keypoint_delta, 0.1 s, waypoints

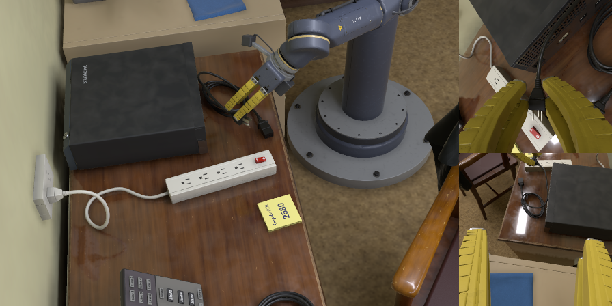R -162 947 1480, 20 67 -72, -98 8 -21, 110. L -46 1109 1079, -67 74 -10, 37 45 81, 20. Camera 1225, -4 76 65, 100 6 0

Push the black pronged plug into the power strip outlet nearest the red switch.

R500500500 L514505484471471477493489507
